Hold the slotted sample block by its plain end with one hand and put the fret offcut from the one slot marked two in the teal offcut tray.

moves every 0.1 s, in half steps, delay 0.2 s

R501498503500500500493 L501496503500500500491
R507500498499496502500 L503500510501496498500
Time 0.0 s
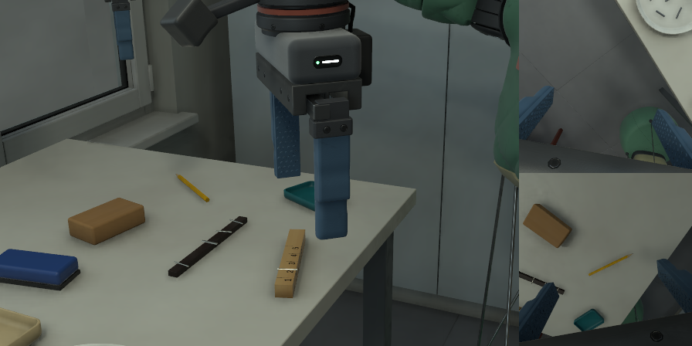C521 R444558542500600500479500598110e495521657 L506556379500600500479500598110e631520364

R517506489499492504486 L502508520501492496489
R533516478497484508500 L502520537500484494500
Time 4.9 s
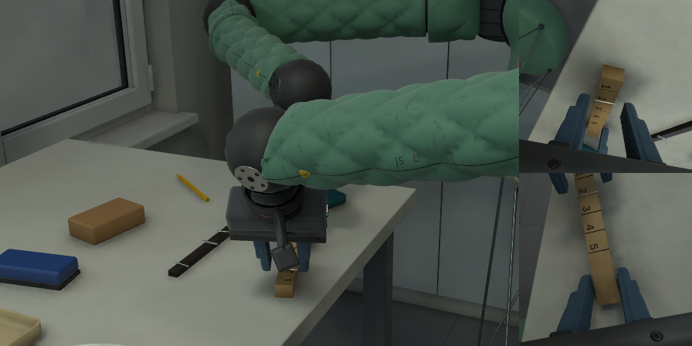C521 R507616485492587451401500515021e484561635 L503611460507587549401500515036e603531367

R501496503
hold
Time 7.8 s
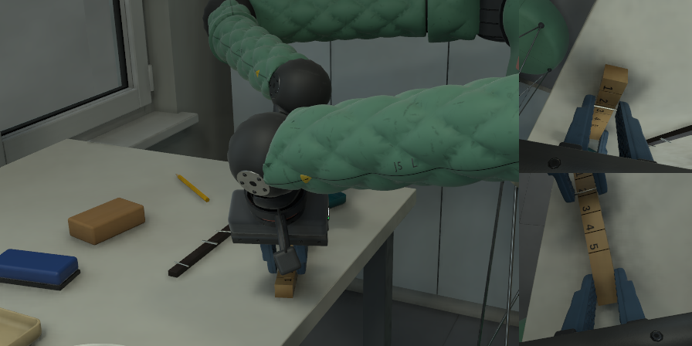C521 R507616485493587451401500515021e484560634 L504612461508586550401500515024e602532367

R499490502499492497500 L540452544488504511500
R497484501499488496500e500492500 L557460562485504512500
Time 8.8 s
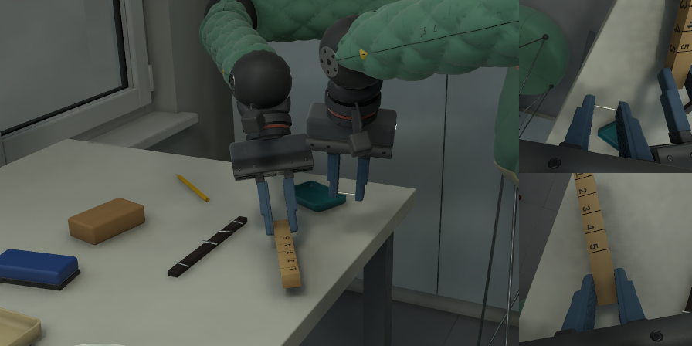C521 R502612484511586451401509493021e485560636 L526601491498596527403492522024e594511376

R491496501 L486520599481504500500e368456617
R497498501498498499500 L471522594481504500500e374466623
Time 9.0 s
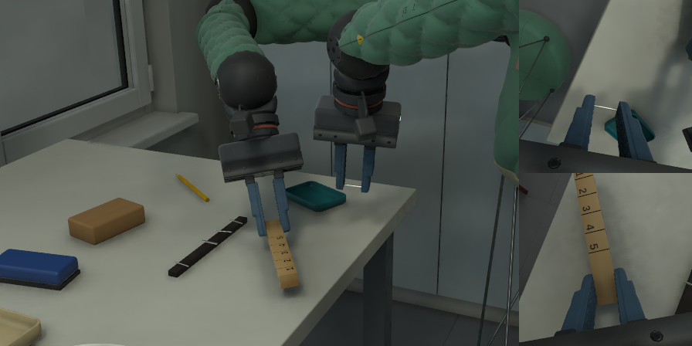C521 R500612484515586452401511489021e485561636 L528602500497598520403492523024e583504384

R502496501 L462522584482504498500e385478621
R502496501500500500500 L458520572484504498500e405492607
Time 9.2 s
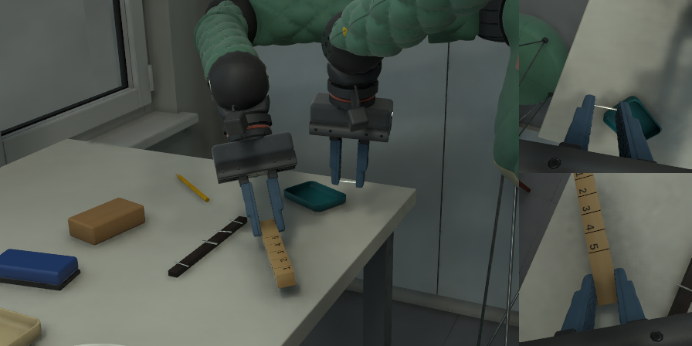C521 R498612483517586452402511487021e485562636 L527604511498599513403494525024e570498396

L464514553488504498500e431500582
L475510536492502499500
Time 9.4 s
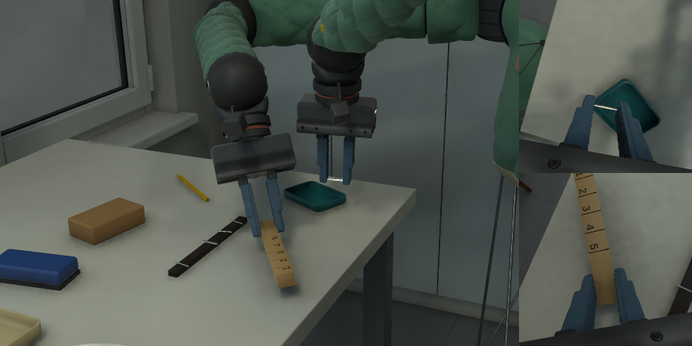C521 R498612483517586451402512486021e485562636 L523607520499600506404497527024e558495409

L488502517
hold
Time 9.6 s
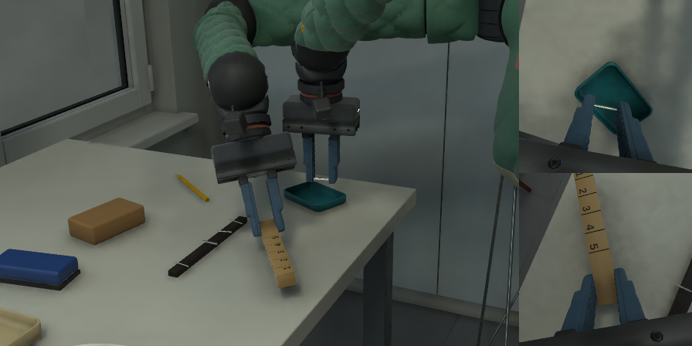C521 R498611483517586452402512486021e485562635 L519609525500600502404499528024e550494419

L500498500
hold
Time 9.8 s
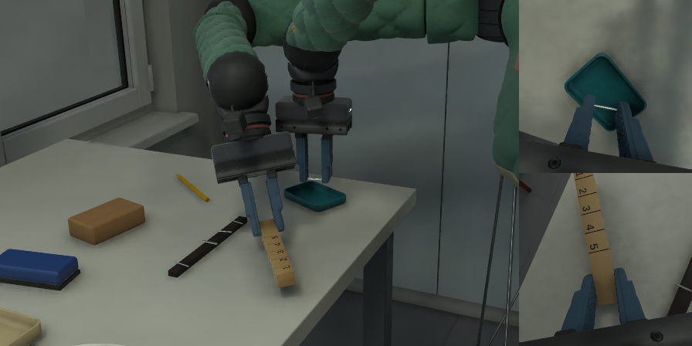C521 R498611484517586452402512486021e485562636 L517610528500600500404500529024e548493422

hold
hold
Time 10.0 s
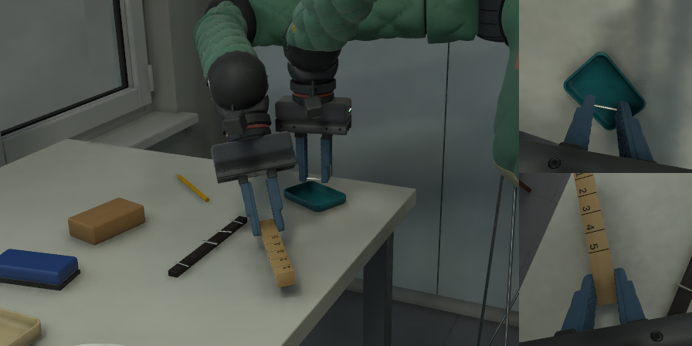C521 R498611484517586452402512486021e485562636 L516610528500600500404500529024e547493422

R503498499
R503498497 L503498497
hold
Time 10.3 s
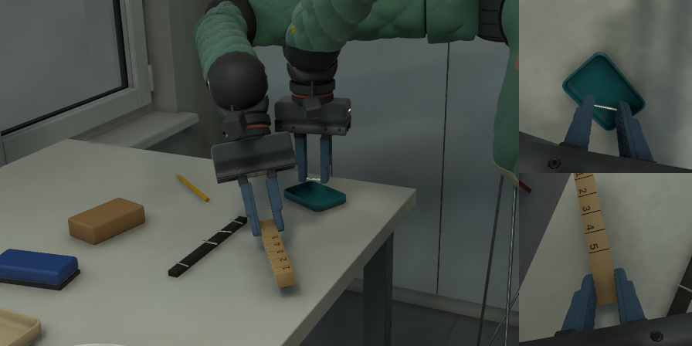C521 R498611484517586452402512486021e485562636 L516610528500600500404500529024e547494422

hold
hold
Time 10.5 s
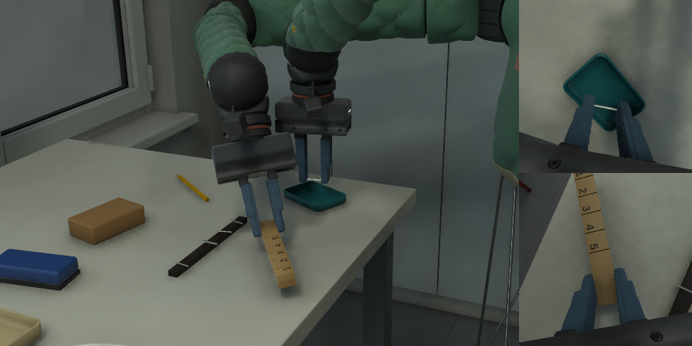C521 R498612483517586452402512486021e485562635 L517610527500600500404500529024e548494422

L502508501
L502520501500502500500
L503528499
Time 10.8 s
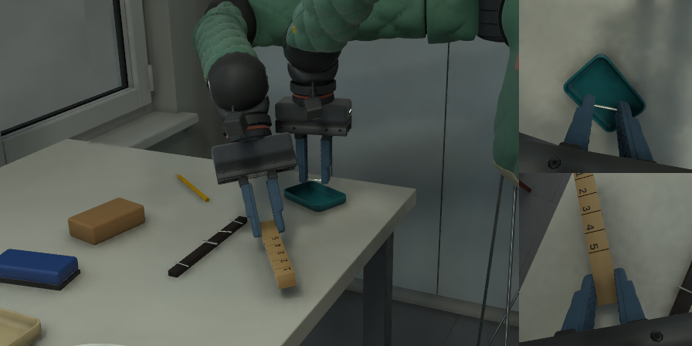C521 R498612483517586452402512486021e485562635 L517610527500600500404500529024e548494422

L501528498
L502518501
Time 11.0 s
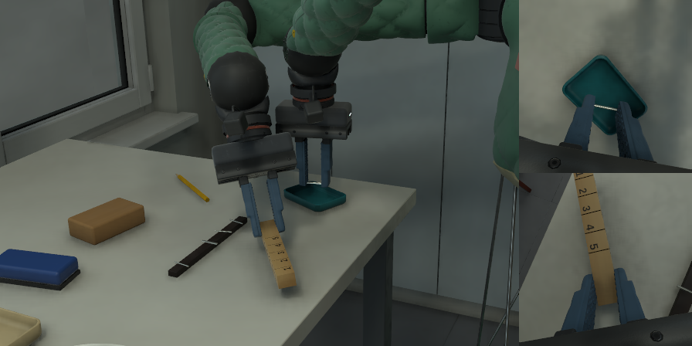C521 R498612483517586452402512486021e485562635 L517612527500600500404500529024e547495422

L502508501500500500510
hold
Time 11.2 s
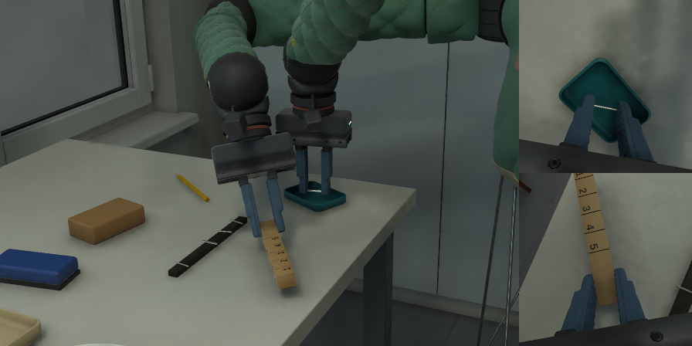C521 R498612483517586452402512486021e485562635 L517615527500600500404500529024e545497422

hold
L502498501
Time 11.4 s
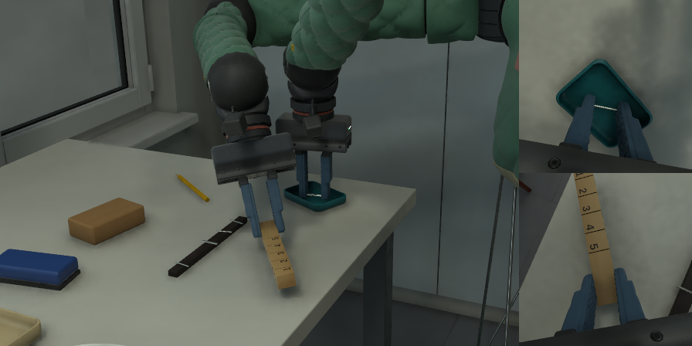C521 R498612483517586452402512486021e485562635 L517617527500600500404500529024e545497423

hold
hold
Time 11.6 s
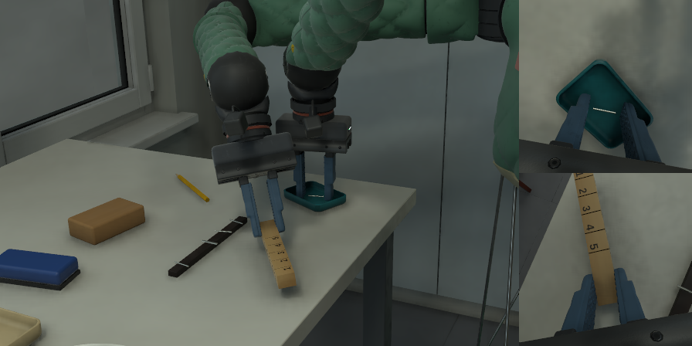C521 R498612483517586452402512486021e485562635 L517617527500600500404500529034e545498422

hold
hold
